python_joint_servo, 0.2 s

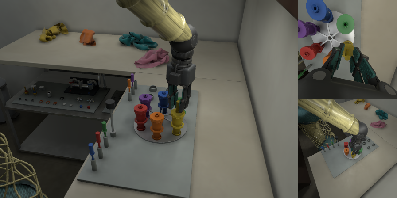R joints 130 36 19 92 -50 -53 -11, 797 -397 147, -1 0 -100, 53 -85 0, 27. Torso joints 654. Camera 392 -1030 627, 36 77 -53, 91 -42 0
arm.servo_j([2.272, 0.620, 0.340, 1.602, -0.874, -0.918, -0.188])
arm.gripper.move(0.027)
torso.move(0.654)

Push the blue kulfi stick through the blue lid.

arm.servo_j([2.298, 0.619, 0.338, 1.606, -0.865, -0.937, -0.192])
